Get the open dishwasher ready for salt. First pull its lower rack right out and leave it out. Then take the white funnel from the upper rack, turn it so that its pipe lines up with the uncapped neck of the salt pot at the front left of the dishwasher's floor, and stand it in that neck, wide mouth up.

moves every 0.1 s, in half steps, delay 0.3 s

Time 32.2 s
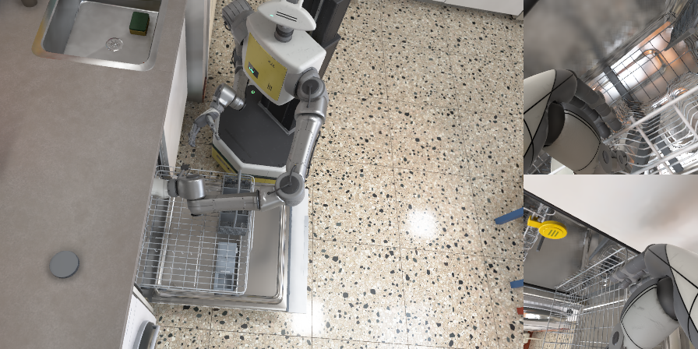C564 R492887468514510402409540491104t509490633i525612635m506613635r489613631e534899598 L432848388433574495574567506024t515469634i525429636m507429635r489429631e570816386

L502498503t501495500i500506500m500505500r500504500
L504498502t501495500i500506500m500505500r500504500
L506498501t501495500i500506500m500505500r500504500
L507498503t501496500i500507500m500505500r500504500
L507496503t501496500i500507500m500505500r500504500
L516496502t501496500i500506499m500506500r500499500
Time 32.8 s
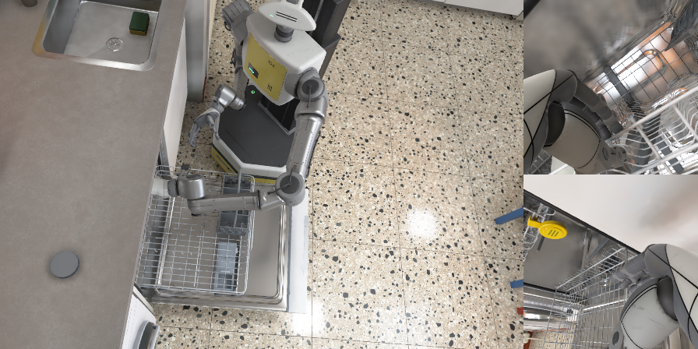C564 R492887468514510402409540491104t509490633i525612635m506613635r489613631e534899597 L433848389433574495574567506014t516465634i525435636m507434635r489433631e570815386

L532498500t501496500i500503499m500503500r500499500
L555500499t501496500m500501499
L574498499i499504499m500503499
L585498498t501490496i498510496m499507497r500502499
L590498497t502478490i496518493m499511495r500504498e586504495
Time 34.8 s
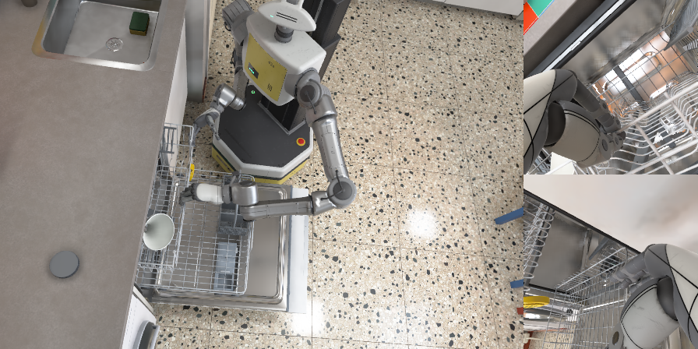C564 R492887468514510402409540491104t509490633i525612635m506613635r489613631e534900597 L479849386433574495574567506000t518451632i525444636m506446634r489437630e616820387

L504490502t500499500i500501500m500501500r500500501
L504488502t500501500i500499500m500499500r500499500
L504488502i500499500
L506490501t500498499i500499500m500499499r500498499
Lt501497499i500498500r500498500
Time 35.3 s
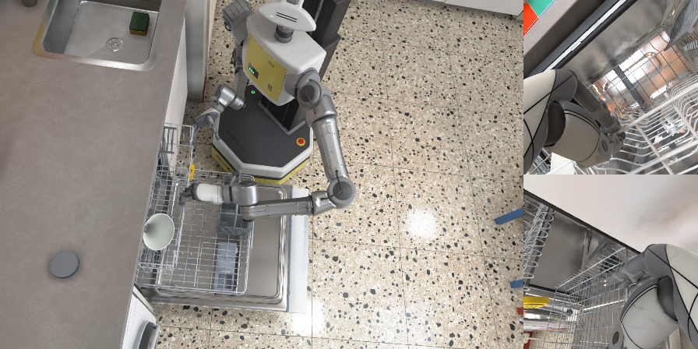C564 R492887468514510402409540491104t509490633i525612635m506613635r489613631e534900597 L479848386433574495574567506000t518453633i525444636m506446635r489437631e616820387

L509484503t500500498i500495499m500497498r500495500
L518470505t499507499i500489500m500492499r500491501
R499498503 L524456503502498499500t498512499i500488500m500488499r500489501
L524452500508494497500t497515500i500489500m501487500r500488501
L514458495516488499500t498513501i500490500m501490501r500489500
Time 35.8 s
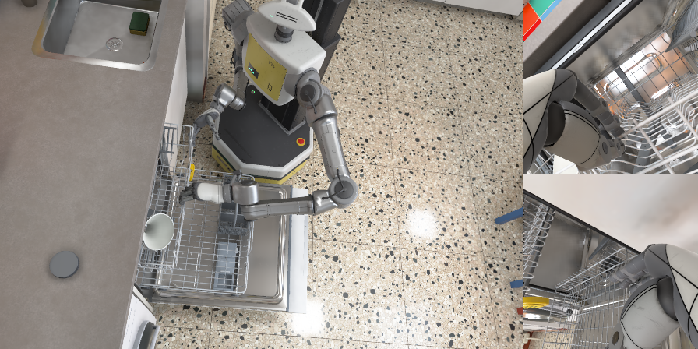C564 R492887468514510402409540491104t509490633i525612635m506613635r489613631e534900597 L480846386433574495574567506002t517459634i525441636m506440635r489434630e617817387

L499476491522480497500t499506501r500494500e487422499
L490490485527476497500i500497500r500498500e472432497
L488496482528474495500r500501500e474442498
L488496482527474497500r500502500
L486496483525474495500r500503500
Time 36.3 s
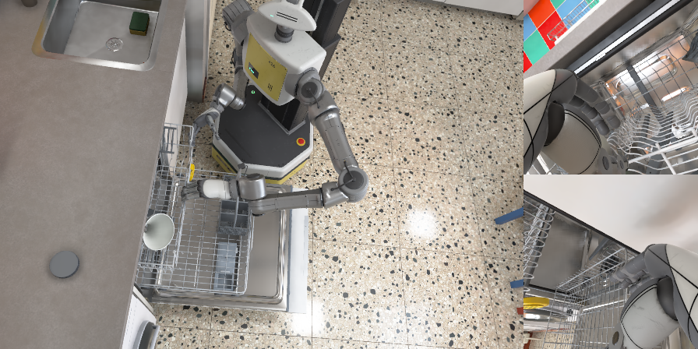C564 R492887468514510402409540491104t509490633i525612635m506613635r489613631e534900598 L484836385434575497574566517034t514475633i525425636m506425635r489417631e620799387

L487494485525474495500r500503500
L487494485525474495500r500503500
L487494485528474495500r500503500
L486494486528474495500
L486494486525474495500
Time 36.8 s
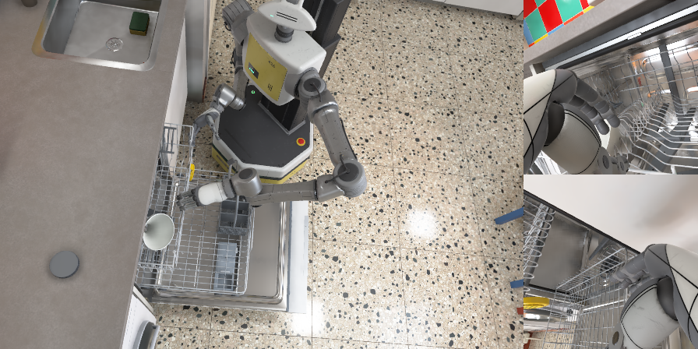C564 R492887468514510402409540491104t509490633i525612635m506613635r489613631e534899597 L480835379438578502567552552036t514475634i525424636m507424635r489420631e613787387

L486494486525474495500
L484494487525474495500
L486494486525474495500e466470503
L486494486527474497500e465468505
L486494486527474497500
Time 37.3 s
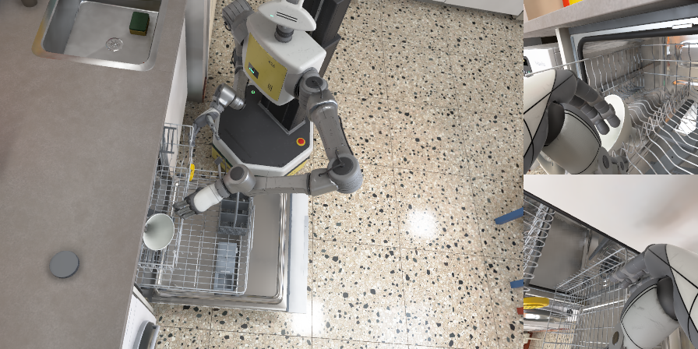C564 R492887468514510402409540491104t509490633i525612635m506613635r489613631e534899598 L477834375439579509553532578036t514475634i525424636m507424635r489423631e606779387

L486494486525474495500
L486494486527474494500
L486492486527474497500
L487492485527474497500
L489494483525476495500
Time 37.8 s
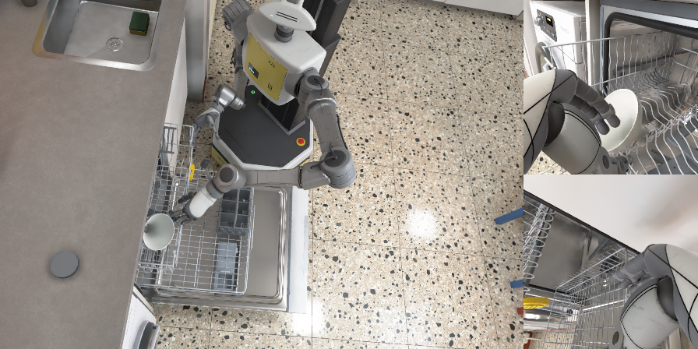C564 R492887468514510402409540491104t509490633i525612635m506613635r489613631e534899598 L473834370439578515533508594036t514475634i525424636m507424635r489423631e598772389

L487494485525476495500
L488494486525476495500
L488494486523476494500
L491494490519480497500e468484510
L494494494513486498500
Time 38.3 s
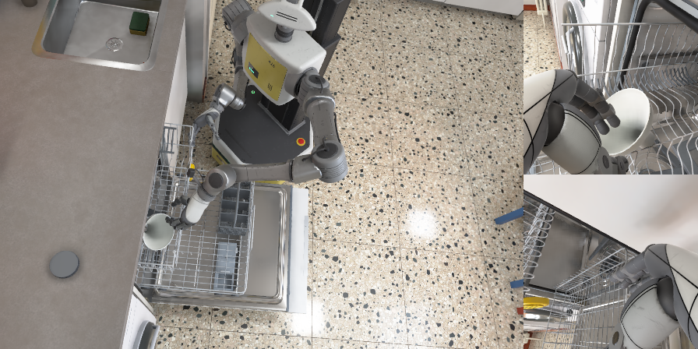C564 R492887468514510402409540491104t509490633i525612635m506613635r489613631e534899598 L470833366438575521510481598036t514475634i525424636m507424635r489423631e589766391

L496496498506492498500
hold
hold
hold
hold
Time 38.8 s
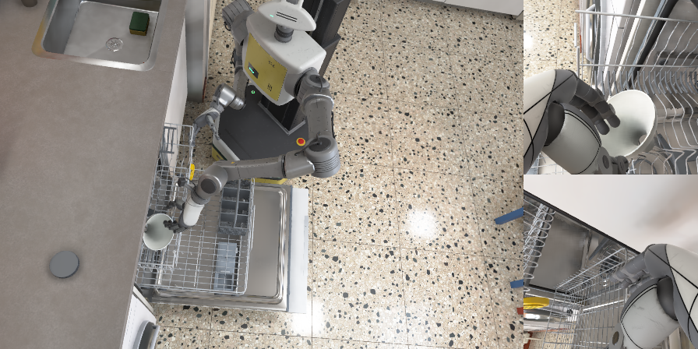C564 R492887468514510402409540491104t509490633i525612635m506613635r489613631e534900597 L467832363436573524495465594036t514475634i525424636m507424635r489423631e583763392

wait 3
L496506505497504502500t500497500i500502500m500502500r500503500
L492514510492508503500m500501500
L491522511489510505500t501489498i500507499m500504499
L489526512487510506500t500499500i500501500m500501500
L485528513489510505500
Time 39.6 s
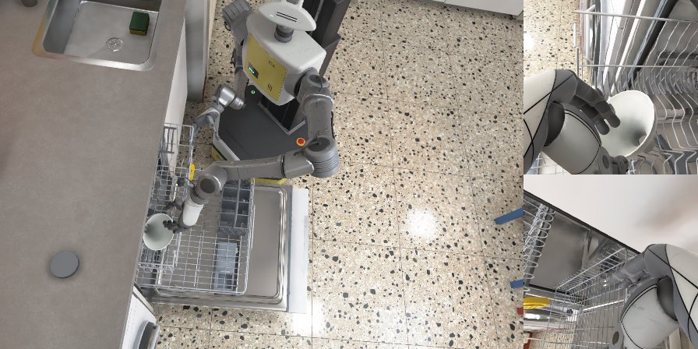C564 R492887468514510402409540491104t509490633i525612635m506613635r489613631e534900598 L467832363436573523496466594034t514475634i525424636m507424635r489423631e583763392

L480530513491508504500
L478528510
L481520508
L490510507
Le491498501
